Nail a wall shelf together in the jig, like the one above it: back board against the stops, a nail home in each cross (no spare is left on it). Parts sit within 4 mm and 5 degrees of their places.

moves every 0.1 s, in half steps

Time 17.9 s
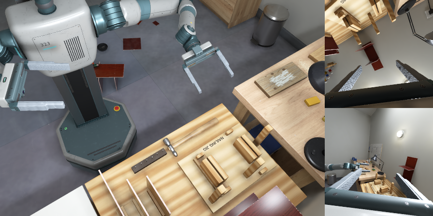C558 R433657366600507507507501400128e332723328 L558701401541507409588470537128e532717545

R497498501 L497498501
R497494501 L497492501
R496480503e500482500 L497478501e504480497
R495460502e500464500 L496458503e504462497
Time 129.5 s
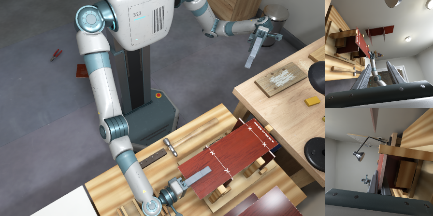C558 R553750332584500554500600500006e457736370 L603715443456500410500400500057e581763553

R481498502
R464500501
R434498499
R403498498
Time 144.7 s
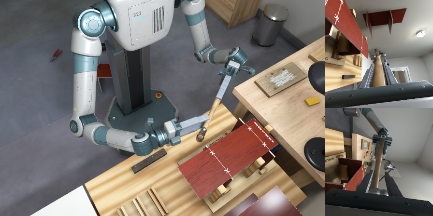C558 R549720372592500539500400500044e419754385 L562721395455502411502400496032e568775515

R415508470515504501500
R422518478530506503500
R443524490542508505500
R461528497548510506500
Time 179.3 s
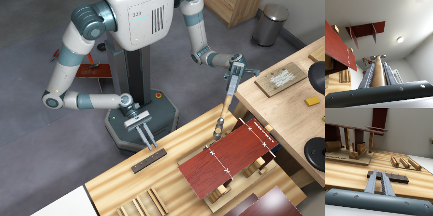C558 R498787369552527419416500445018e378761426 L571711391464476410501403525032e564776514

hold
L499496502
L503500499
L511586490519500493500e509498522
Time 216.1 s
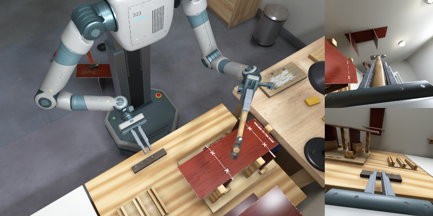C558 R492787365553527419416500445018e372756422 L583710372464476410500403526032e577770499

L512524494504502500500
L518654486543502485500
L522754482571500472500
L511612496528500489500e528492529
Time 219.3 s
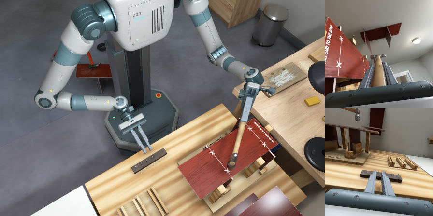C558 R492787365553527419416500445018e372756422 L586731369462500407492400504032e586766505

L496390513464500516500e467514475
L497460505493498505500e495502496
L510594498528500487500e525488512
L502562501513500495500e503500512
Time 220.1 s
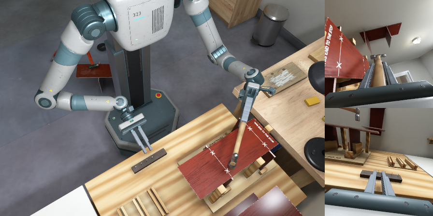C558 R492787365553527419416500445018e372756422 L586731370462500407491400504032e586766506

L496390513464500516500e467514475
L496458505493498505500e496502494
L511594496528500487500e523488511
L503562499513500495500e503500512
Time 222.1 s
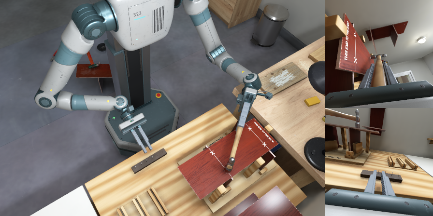C558 R492787366553527419416500445018e372756422 L585733370463495407495400507032e583768506

L511592496529500485500e530484512
L506560501512500497500e506498512
L493390514463500513500e467514477
L496460505496496505500e499500497
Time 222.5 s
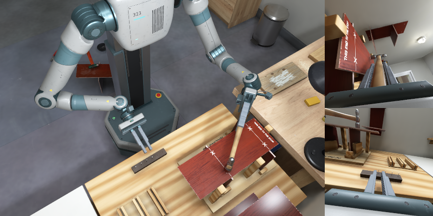C558 R492787366553527419416500445018e372756422 L585733370462495407495400508032e583768507

L511594496531500486500e531484510
L504560500514500498500e506498512
L493390514464500516500e465516476
L496464505495498506500e497502496
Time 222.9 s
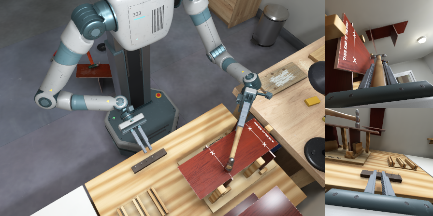C558 R492787366553527419416500445018e372756422 L585732370463495407495400508032e584768507

L511598496531500486500e531484510
L504560500513500495500e506498512
L493390514463500513500e465516476
L496462505495496506500e495502496
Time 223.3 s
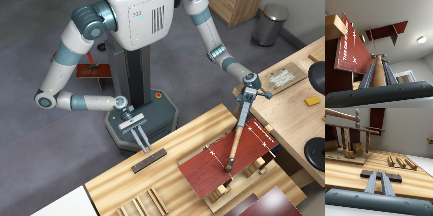C558 R492787366553527419416500445018e372756422 L585732370462495408494400508032e584768507

L513598495533500487500e531484510
L504560500515500496500e506498512
L493390514464500514500e465516476
L496462505493498505500e496502498
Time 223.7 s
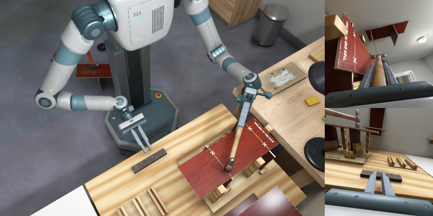C558 R492787366553527419416500445018e372756422 L585736370462497408493400506032e584768507

L512596497530500488500e532484513
L504560500513500495500e507498512
L493390514464500514500e465516476
L496462505494496504500e495502497
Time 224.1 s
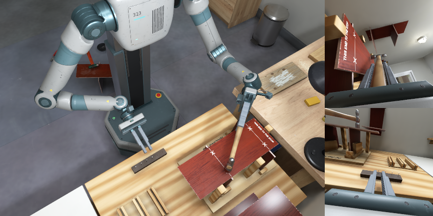C558 R492787366553527419416500445018e372756422 L585732370462495407494400507032e585767507

L512596497530500488500e528484511
L504562500514500498500e506498512
L491390514464500516500e465516476
L494460504493498505500e497502496
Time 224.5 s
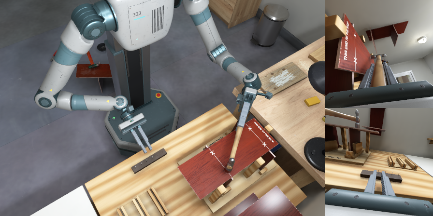C558 R492787366553527419416500445018e372756422 L585733370463495407495400507032e585767507

L511596496531500486500e531484510
L504562500515500496500e508498511
L493390514464500514500e465518476
L496462505493498505500e495504497
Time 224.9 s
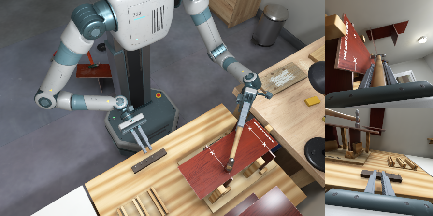C558 R492787366553527419416500445018e372756422 L585733370462495407494400507032e585767508

L512596497530500488500e528484511
L504562500513500495500e507496512
L493390514464500514500e465516476
L496460505493498505500e495504497
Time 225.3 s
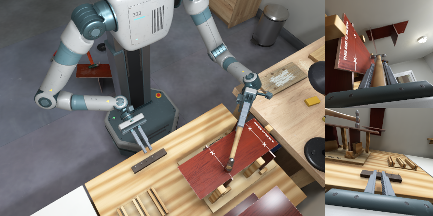C558 R492787366553527419416500445018e372756422 L585736370462498408493400506032e586767508

L512594497528500489500e526486510
L504562500512500497500e504500511
L493390514463500513500e464516478
L496458505493498505500e495502496
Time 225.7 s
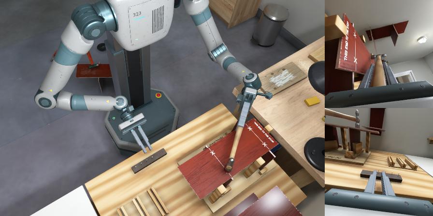C558 R492787366553527419416500445018e372756422 L585733370462496407494400507032e586767508

L512592497528500489500e526484510
L504562500514500498500e504500511
L489366514456500517500e457520468
L480302519448496521500e453522460
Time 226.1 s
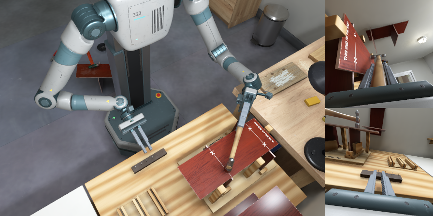C558 R492787366553527419416500445018e372756422 L585732370462495408495400508032e586767508

L485336517453498515500e460516463
Le471512482
hold
hold
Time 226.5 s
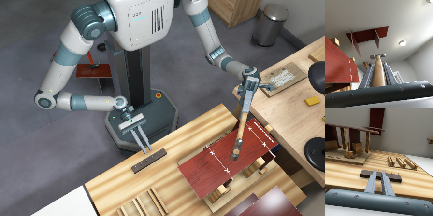C558 R492787365553527419416500445018e372756422 L583712372464476410500403526032e583768504

L500494504
L498496504
L498498504
L507582495519500493500
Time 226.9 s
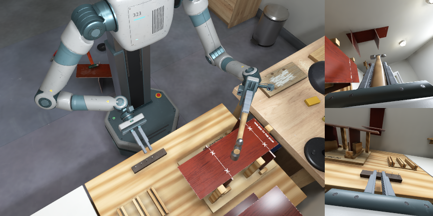C558 R492787365553527419416500445018e372756422 L584712372464476410500403526032e582768504

L523732480564502478500e549478537
L523708484557500479500
L499484506492500503500e488506492
L489402513470500512500e471516486
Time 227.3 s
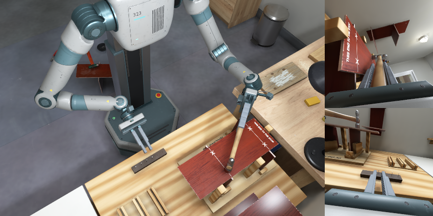C558 R492787366553527419416500445018e372756422 L586737370462497408494400506032e586767508

L504540497520498492500e526486506
L512604497527502491500e523488513
L497460507483500507500e478510490
L489404513471500515500e471514486
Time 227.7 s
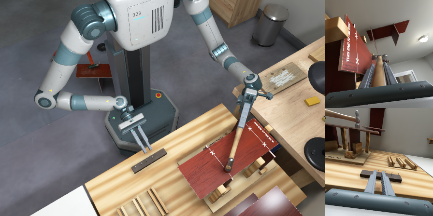C558 R492787366553527419416500445018e372756422 L586737370462499408492400505032e586767508

L504540497520498492500e524486505
L512606497529500490500e522488515
L497460507485500508500e478510490
L491402514471498515500e469516485
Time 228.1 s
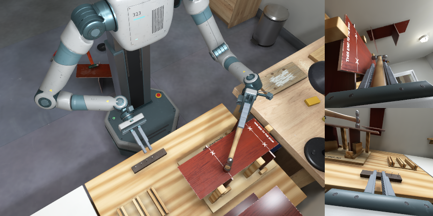C558 R492787366553527419416500445018e372756422 L586737370462497408493400506032e587766509

L505542498519498493500e522488504
L512606497528500489500e522490515
L497460507483500507500e481510489
L489402513471500515500e471514486
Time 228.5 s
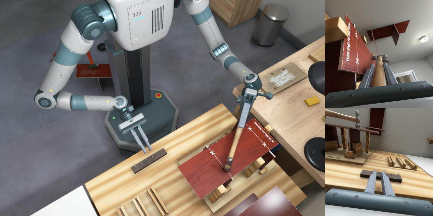C558 R492787366553527419416500445018e372756422 L586737370462497408493400506032e587766509

L505542498519498493500e522486504
L512606497529500490500e523488513
L497460507483500507500e479512488
L489402513469500514500e469516485
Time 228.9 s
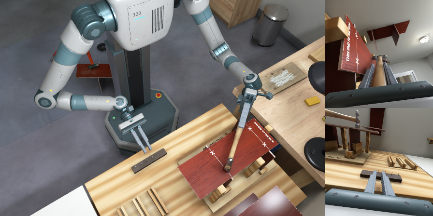C558 R492787366553527419416500445018e372756422 L586737370462497407494400506032e587766509

L505542498519500493500e522486504
L512606497529500490500e523486513
L497460507485500508500e478512490
L489402513472498513500e469516485
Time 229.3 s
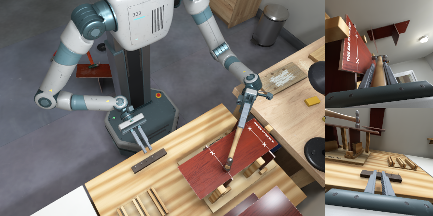C558 R492787366553527419416500445018e372756422 L586737370462497408494400506032e588766509

L505542498518498491500e522486504
L512606497528500489500e522488515
L497460507483500507500e478512490
L489402513471500515500e472516484
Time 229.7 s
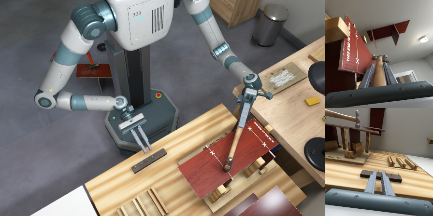C558 R492787366553527419416500445018e372756422 L586737370462499408492400505032e588766509

L504542497519500493500e523486502
L512606497529500490500e523488513
L497460507483500507500e478512490
L481318522447498523500e444528464
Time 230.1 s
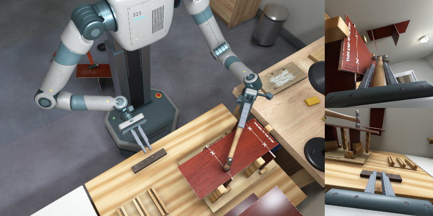C558 R492787366553527419416500445018e372756422 L586737370462499408492400504032e588766509

L481308522449498518500e460518463
L490396517e464516474
Le479510488
hold
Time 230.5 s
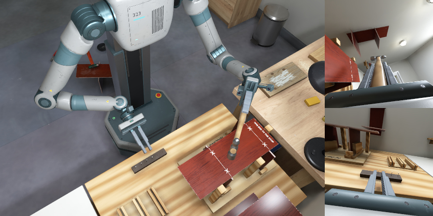C558 R492787365553527419416500445018e372756422 L583713372464476410500403526032e585767506

L501494503
L499494502494500504500
hold
R503500499
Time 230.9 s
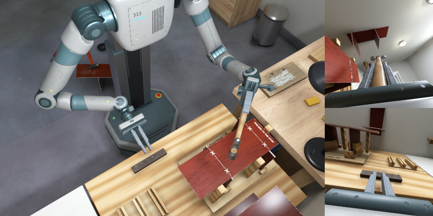C558 R492787365553527419416500445018e372756422 L584713372464475410501403526032e584767505

R508504493501500503500
R516508481503500504500 L498494504495500502500
R521514470504500506500
R523512467504500506500
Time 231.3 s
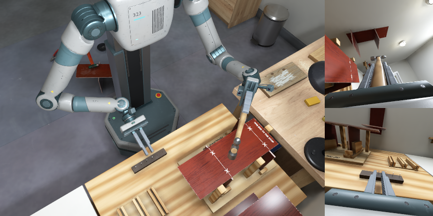C558 R494788363552529420416499445018e375757420 L584713372464475410501404526032e584768505

R521508470
R514504480
hold
hold
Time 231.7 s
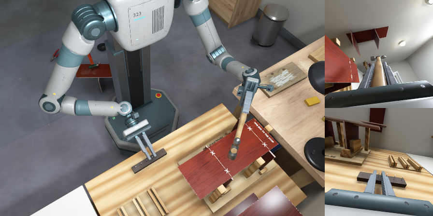C558 R497790358552530420416498445018e378758417 L584713372464475410501404527032e584768505

hold
R501498503500500500497
hold
R501498503500500500497
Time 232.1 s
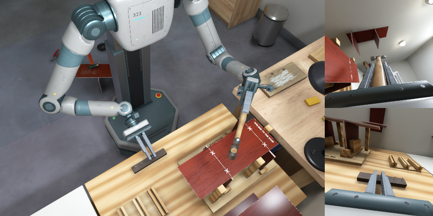C558 R497790358552531420416498445015e378758417 L584713372464475410501404527032e584768505

hold
R499498502500500500497
hold
R499498502500500500497
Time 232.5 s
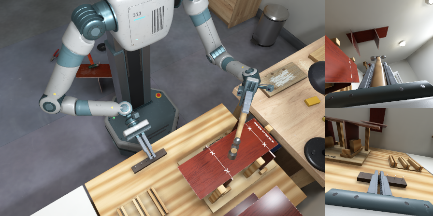C558 R497790358552531420416498445008e378758417 L584713372464475410501404527032e584768505

hold
R499498502
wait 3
R499486502 L507492508
R499474502 L519488516496500505500
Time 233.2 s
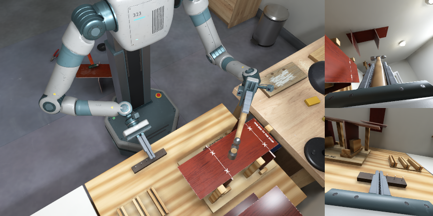C558 R497790358552531420416498445003e378758417 L584713373464475410501404527032e584768505

R500456500 L543482530498498508500
R502442501 L564478542500496509500
R509418504498500499500 L582472555502494510500
R522402510 L594470563502494510500
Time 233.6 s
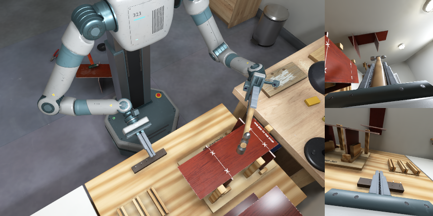C558 R497781358552531420416498445003e378757414 L593711378466476409504403525032e589765510

R550402520 L601468566503494512500e546472547
R579412529 L605466568503494512500e546470547
R600424537499500497500 L606466566503494512500e544470543
R608430539 L606466566503494512500e539470539
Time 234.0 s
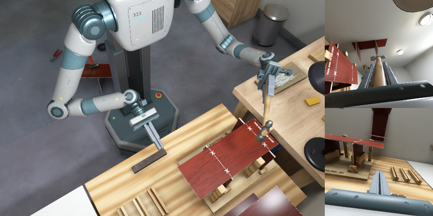C558 R508766362552530420416498445003e391762411 L611706389470478407509402520032e598760520

R610432539 L596468564503494512500e533472533
R610432539497500496500 L584470556502494510500e526476528
R610432539 L561478543500496509500e518482518
R608432539 L542482529e510490507
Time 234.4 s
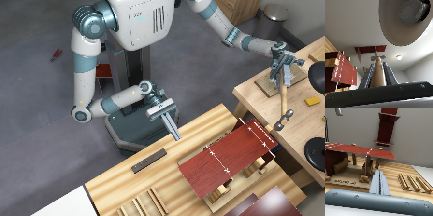C558 R527755368552528419416499446003e416771412 L626702398474480405514402516032e604754527

R608432539499498497500 L521488517e501498498
R609432537 L505492507496498503500e497504492
R611436533499498497500 Le494506490
R613440528 L495492502e494508488
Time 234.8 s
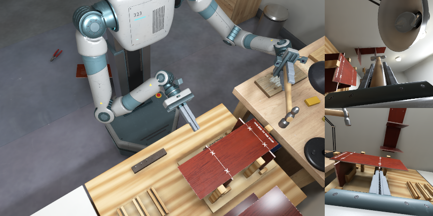C558 R546744374553528420416499445003e442772413 L629702400475481405515402516032e605753528

R618450517499500497500 L495492502496500500500e494506486
R623460503 L497494501e494508486
R624474486 Le494506486
R624486473 L496494500e494508486
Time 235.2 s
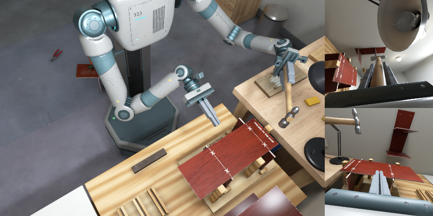C558 R567737375552527419416500446003e464768414 L629702400475481405515402516032e605753528

R621496461 Le493508488
R619504455 Le493508488
R619508451 Le493508488
R619510451 Le493508488
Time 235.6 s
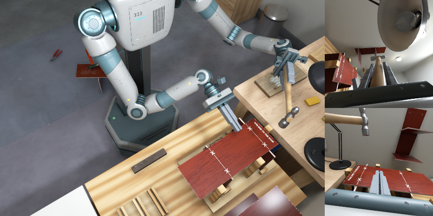C558 R588737368552527419416500446003e479761412 L629702400475481405515402516032e605753528

R610510451 Le493508488
R596512453 Le493508488
R566514459 Le493508488
R540514468 Le493508488
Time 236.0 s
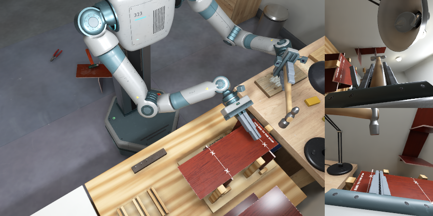C558 R606739360552527419416500446003e491753410 L629702400475481405515402516032e605753528

R515510478 Le493506488
Le494506486
Le494508486
Le494508486
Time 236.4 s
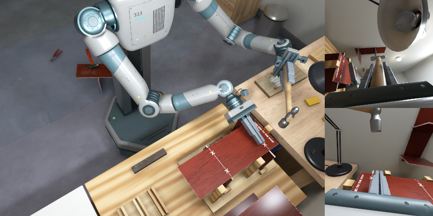C558 R608741357553527419416500445003e492751410 L629702400475481405515402516032e605753528

Le494508486
Le494508486
Le494508486
Le493508488
R496496500 Le493508488
L495494502e493508488
R495498502 Le493508488
Le493508488
Le494506486
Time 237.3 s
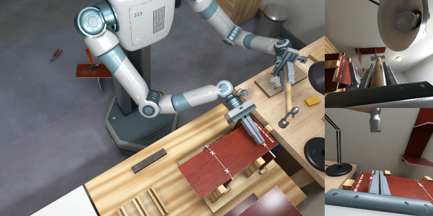C558 R608741357553527419416500445003e492752409 L629702400475481405515402516032e605753528

Le494506486
Le494506486
Le494506486
Le494506486
R500498500 Le494506486
R506498501 Le492508485
R519500502 Le492508485
R531502504 Le494508486
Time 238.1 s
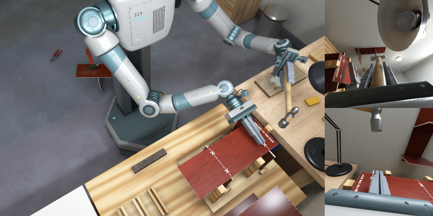C558 R609741357553527419416500445003e493751410 L629702400475481405515402516032e605753528

R535504506 Le494506486
R530504503 Le494506486
R518502504 Le494506486
R508504502 Le494506486
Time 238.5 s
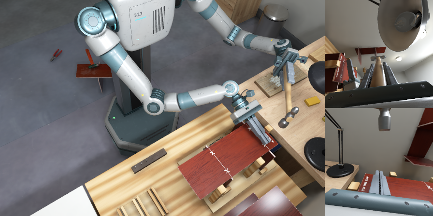C558 R615742358553527419416500445003e497748411 L629702400475481405515402516032e605753528

R500508500 Le494506486
R497512501 Le494506486
R497514501 Le494506486
R497518501 Le494506486
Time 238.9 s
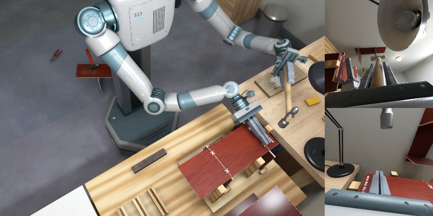C558 R616743358553526419416500445003e497748412 L629702400475481405515402516032e605753528

R496524500 Le494506486
R496528500 Le494506486
Le493506488
R496512500 L496494498e493506488
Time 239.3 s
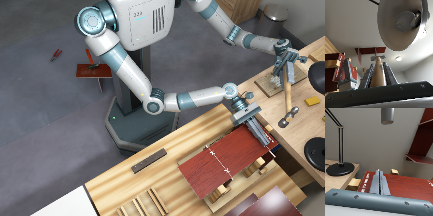C558 R616746358553526419416500445002e497749412 L629702400475481405515402516032e605753528

R496502500 Le493506488
R496500500502500501497 Le493508488
Le493508488
Le493508488
